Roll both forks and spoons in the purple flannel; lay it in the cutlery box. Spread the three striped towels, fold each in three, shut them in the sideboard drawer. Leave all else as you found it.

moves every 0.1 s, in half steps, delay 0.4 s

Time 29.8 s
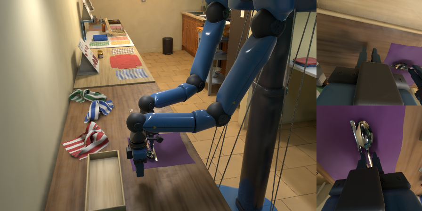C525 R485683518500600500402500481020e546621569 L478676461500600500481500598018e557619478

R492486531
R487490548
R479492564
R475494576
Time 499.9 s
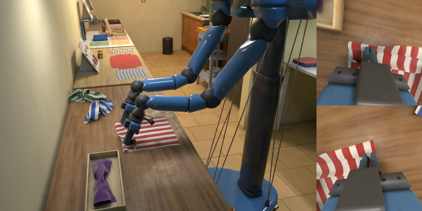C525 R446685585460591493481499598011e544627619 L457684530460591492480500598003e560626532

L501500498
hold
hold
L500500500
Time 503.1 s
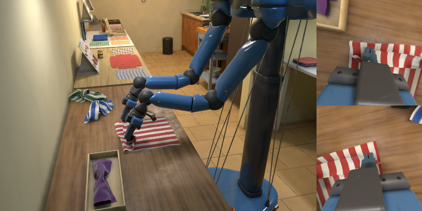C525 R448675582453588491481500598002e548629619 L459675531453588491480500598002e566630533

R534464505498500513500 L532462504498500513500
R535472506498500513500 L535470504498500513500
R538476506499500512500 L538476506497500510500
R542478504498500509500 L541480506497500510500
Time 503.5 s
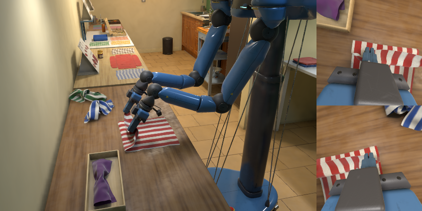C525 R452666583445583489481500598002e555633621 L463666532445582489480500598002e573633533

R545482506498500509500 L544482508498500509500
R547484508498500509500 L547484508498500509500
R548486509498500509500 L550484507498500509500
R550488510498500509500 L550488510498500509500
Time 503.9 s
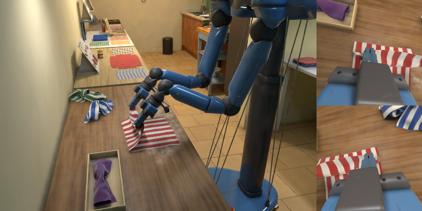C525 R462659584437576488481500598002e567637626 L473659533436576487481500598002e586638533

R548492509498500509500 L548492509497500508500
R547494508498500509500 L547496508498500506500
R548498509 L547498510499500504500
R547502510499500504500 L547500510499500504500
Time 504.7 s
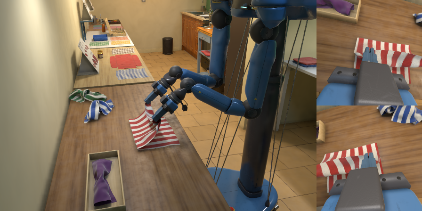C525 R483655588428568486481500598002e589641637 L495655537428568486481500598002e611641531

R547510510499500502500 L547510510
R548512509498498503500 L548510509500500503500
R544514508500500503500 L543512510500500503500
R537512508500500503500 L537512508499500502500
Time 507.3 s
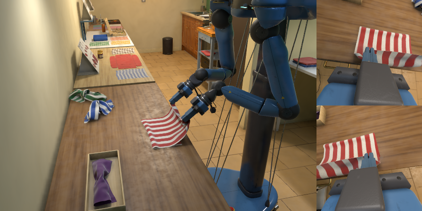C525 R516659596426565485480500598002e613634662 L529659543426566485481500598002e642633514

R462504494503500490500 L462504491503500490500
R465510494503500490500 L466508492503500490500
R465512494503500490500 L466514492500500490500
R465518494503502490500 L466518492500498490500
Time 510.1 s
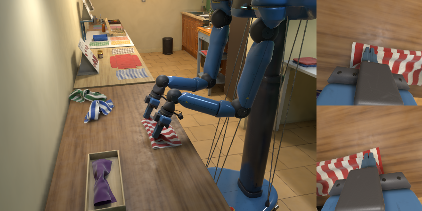C525 R479679588458590491481500598002e574639629 L492679534458590492481500598002e596640532

R491518506 L492518504500500500500
R494516505 L495516506
R496510505 L496512505
R498504503
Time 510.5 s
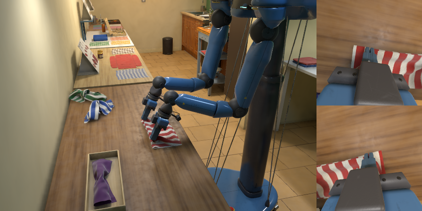C525 R476682587460591492481500598002e570638627 L489682533460592492481500598002e591639532

hold
R499500502
hold
R500500503500500500540 L500502500500500500540
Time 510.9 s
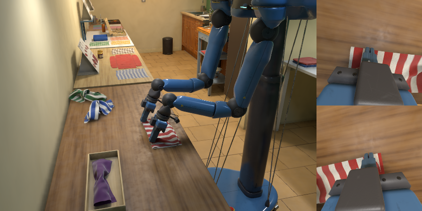C525 R474685588460591492481500598002e570638627 L488685534460591492480500598002e591639532

R499500504 L502502497
R498500509 L504502491
R498500513 L504502485
R498498513 L502498484
R498498513 L504498485
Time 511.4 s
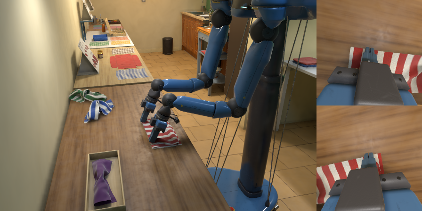C525 R474685588460591492481500598002e570638627 L488685534460591492481500598002e591639532

R497500510 L504500488
L502500494
R502500501
hold
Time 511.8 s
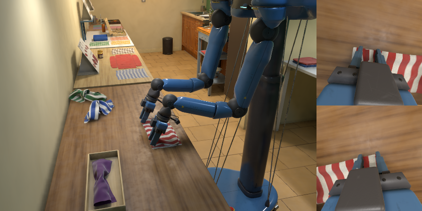C525 R474685590460591492481500598042e570638628 L489685531460591492481500598042e592639532

hold
R500492500 L500492500
R503484500 L503484500
R503480500 L503478500
R503476500 L504476501
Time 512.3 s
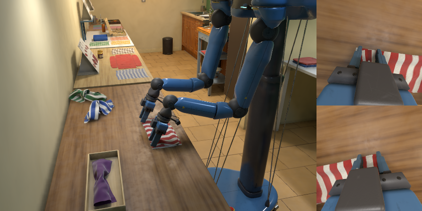C525 R474685592460591492481500598042e570638628 L489685530460591492481500598042e592639532

R502478501 L502478501
R502482501 L502484501
L500492500
hold
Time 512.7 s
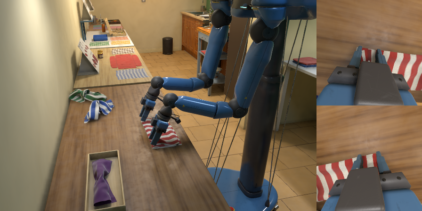C525 R474682592460591492481500598042e570638628 L490682530460591492481500598042e592639532

hold
hold
R506498499 L500500503500500500490
R511498498 L499502504
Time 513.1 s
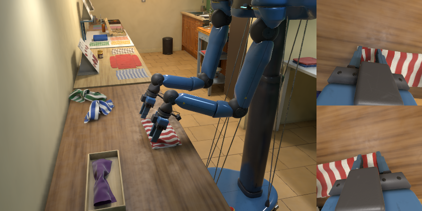C525 R474678592460591492481500598042e570638628 L490679530460591492481500598042e592639532

R520500500 L498506506
R527500500 L498510506
R531500498 L498512506
R537502498 L499512504
R537502498 L499510502
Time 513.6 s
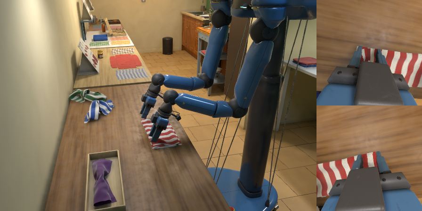C525 R476678592460591492481500598042e572639629 L490679531460591492480500598033e592639532

R537504498 L500510500
R537510498 L500510500
R537516498 L500510500
R528518499 L500508500
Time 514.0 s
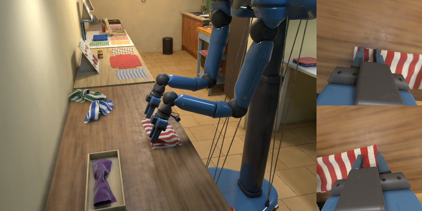C525 R482678591460591492481500598042e576640631 L489681532460591492481500598032e592639532

R516518499 L500508500
R506518499 L500506500
R500516500 L500504500
R500510500 L500504500
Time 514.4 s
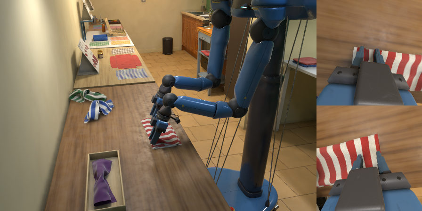C525 R491681591460591492481500598042e583640633 L489684532460591492481500598032e592639532

R500504500
R500502500
hold
hold
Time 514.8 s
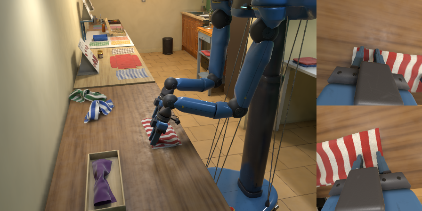C525 R493685591460591492481500598042e585641635 L489685532460591492481500598032e592639532

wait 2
L501502496500500500521
L502502494
L502502491
L501502488
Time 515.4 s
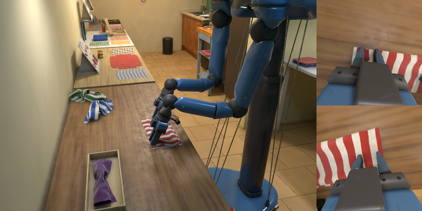C525 R493685591460591492481500598042e585641635 L489685532460591492481500598032e592639532

L501502488
L502502491
hold
hold
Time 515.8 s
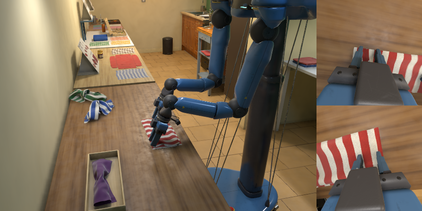C525 R493685591460591492481500598042e585641635 L489685530460591492481500598052e592639532

hold
hold
L501494498
L503486500
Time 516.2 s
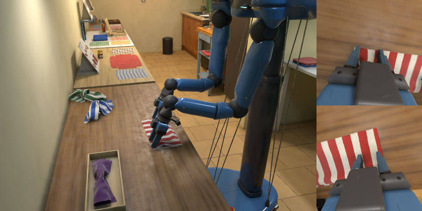C525 R493685591460591492481500598042e585641635 L489685529460591492481500598053e592639531

L507478500
L515472504
L526478509
L535488514
L544494515
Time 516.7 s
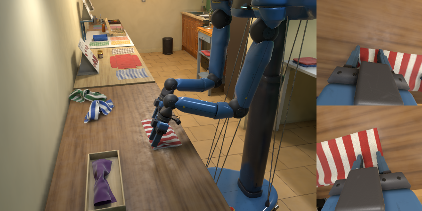C525 R493685591460591492481500598042e585641635 L490682529460591492480500598053e593639531

L545498516
L541506516
L535510514
L526512512
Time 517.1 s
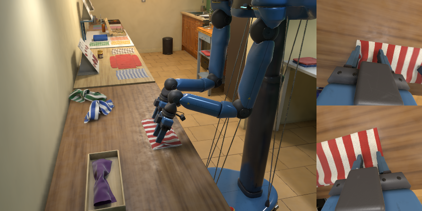C525 R493685591460591492481500598042e585641635 L498679531460591492481500598053e600640532

L515510506
L506504502
L502500501
hold
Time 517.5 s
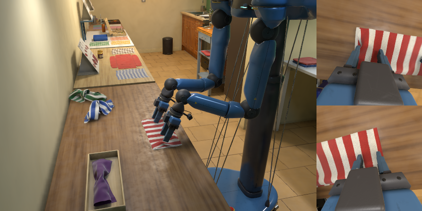C525 R493685591460591492481500598042e585641635 L505680534460591492481500598053e606641531

hold
L500504500
R500502500 L500510500
L502514501
L502516501
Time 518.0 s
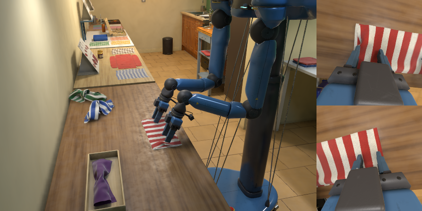C525 R493685591460591492481500598042e585641635 L507681535460591492480500598053e609641531

L500514500
L500510500
hold
hold
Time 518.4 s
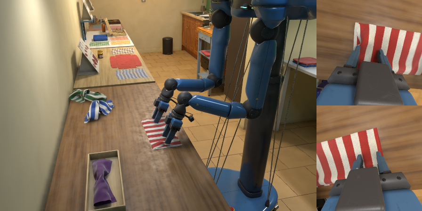C525 R493685591460591492481500598042e585641635 L507684535460591492481500598053e609641531

L500504500
R500502500
L501504498
R504502495 L504504495
R507502488 L507504488
R512502477 L511504476
R516502465 L516504465
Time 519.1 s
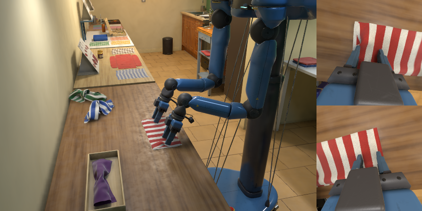C525 R493685591460591492481500598042e585641635 L507685535460591492481500598053e609641531

R521502456 L521504456
R524502451 L524504451
R524502451 L524504448
R526502449 L524504448
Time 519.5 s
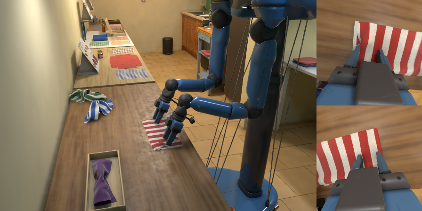C525 R495685587460591492481500598042e585641634 L508685531460591492481500598053e612641531

R524502448 L523504450
R524502448 L523504450
R526502449 L524504448
R526502449 L524504448
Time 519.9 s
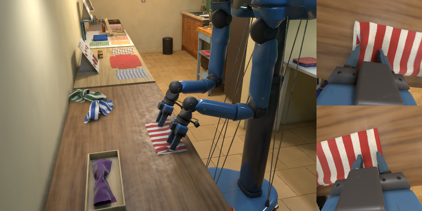C525 R500685577460591492481500598042e584640632 L513685521460591492481500598053e617640532

R526502449 L526504449
R526502449 L526504449
R526502449 L524504448
R524502448 L524504448
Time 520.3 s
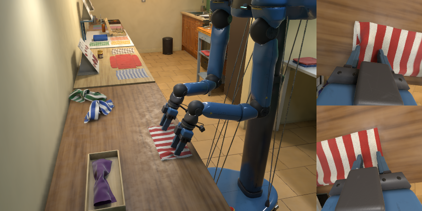C525 R504685567460591493481499598042e582640630 L517685511460591492481500598053e619640533

R524502448 L524504448
R526502449 L523504450
R526502449 L523504450
R526502449 L526504449
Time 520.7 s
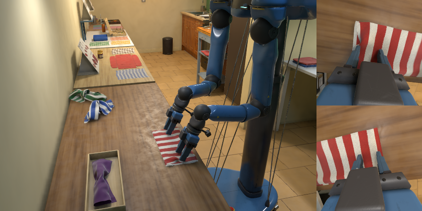C525 R510685555460591493481499598042e580639623 L523685499460591492481500598053e620640535

R524502451 L526504449
R524502448 L524504448
R524502448 L524504448
R526502449 L524504448
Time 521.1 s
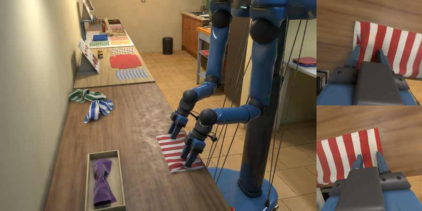C525 R516685544460591493481499598042e578638617 L528685488460591492481500598053e618640536

R523502452 L524504448
R514502471 L522504454
L514504471
L506504489
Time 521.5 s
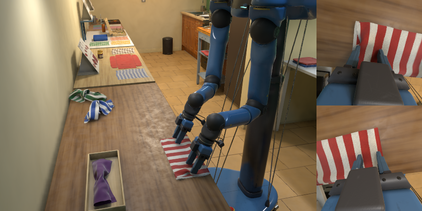C525 R520685535460591493481499598042e577636611 L533685478460591492481500598053e616640536

hold
hold
hold
R500504503500500497500 L502504497502500497500
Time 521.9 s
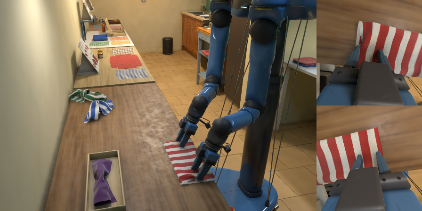C525 R524685528460591492481500598042e577635607 L537685469459591492481500598053e613641534

R503504502502500494500 L504504498502500494500
R505506504504500488500 L507506500502500491500
R506506505504500485500 L510506503501498488500
R510508507503500482500 L512508504502498487500
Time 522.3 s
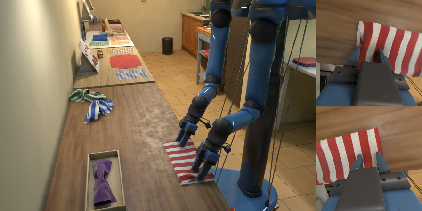C525 R524685528460591492481500598042e577635607 L537685469460591492481500598053e613641534

R511508508503500482500 L511508506504500488500
R510508507503500482500 L511508506505500486500
R510508507503500482500 L512510504504500485500
R508508506504500485500 L510510503503500490500
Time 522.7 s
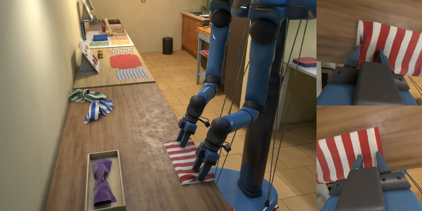C525 R525686528467594493481500598042e576634605 L538685470465593493480500598053e612641533

L508508503503500492500
R502508504501500496500
hold
hold
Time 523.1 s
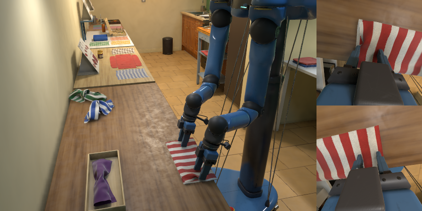C525 R527686529479598495480501598042e574633604 L540686470474596494481501598053e610641531

hold
R500502503 L502502501501500498490
R499494504 L502496501
R496482505 L500482500
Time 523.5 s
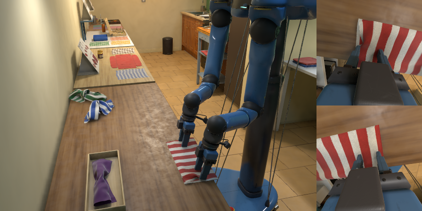C525 R528686529483598496480501598042e573633603 L541686471476597495481501598053e610641531

R495468504 L497468500
R491462506 L494462501
R486462509 L489464504
R476464519 L478466513
R464468528502500501500 L465468524
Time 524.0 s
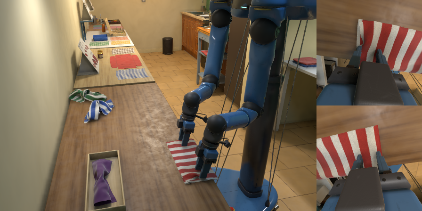C525 R528684530483598496480500598042e573633604 L541684471477597495481500598043e609641530

R454470541500500503500 L452468537
R446470549 L441470548
R440474557 L431474555
R434476561500500503500 L426476562
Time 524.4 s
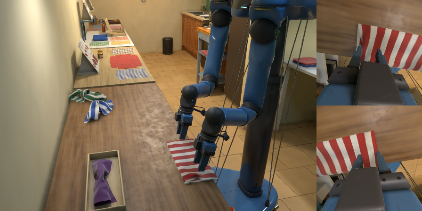C525 R523675533483598496480501598042e571633604 L537675473477597495481500598043e606641528

R433478562 L424478565
R435480564 L421480565502500501500
R438484559 L426484562
R442490557500502503500 L431488558
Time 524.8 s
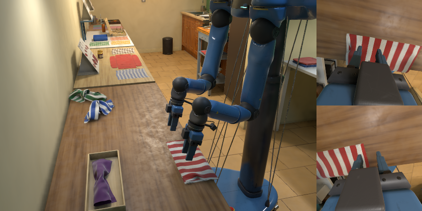C525 R512669543482598496480501598042e568633608 L525670483477597495481501598043e602640526

R446492552 L435490556500504500500
R450492550500500500500 L436492555501508498500
R450492550501500498500 L439494554503510500500
R453494550 L439494554501510498500
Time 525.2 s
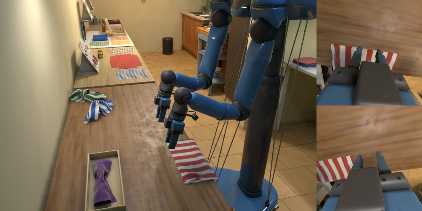C525 R498665557481598496480501598042e564634612 L508665497477597495480501598043e591639524

R453496550501500498500 L438494556501510498500
R453496550 L438494556500508500500
R454496548501500498500 L438496556500508500500
R455496546 L439496554501510498500
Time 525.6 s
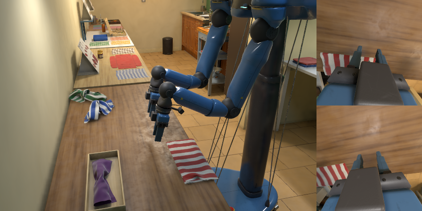C525 R486663569481598496481501598042e559633615 L494664510478597496485500599043e580635525

R459496542 L446496549501508498500
R467498538501500498500 L455498544500506500500
R478498526 L469498532
R486498515 L481498518502504501500
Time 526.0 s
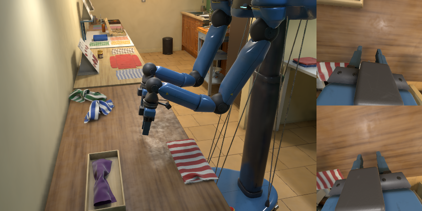C525 R476663580482598496480500598042e553631618 L480663522479598498492501600043e568630528

L492498507
hold
hold
R500500500
